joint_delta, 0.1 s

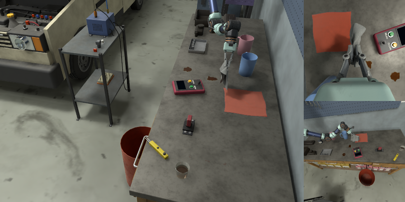R joints -20 44 77 -10 -89 -164, 642 195 1064, 54 2 -84, 3 -100 0, 7. Torso joints 325. Base. Camera 2053 99 1911, -74 -20 -64, -25 97 -1

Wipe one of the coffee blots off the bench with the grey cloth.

R500503496500502500501 B469491500
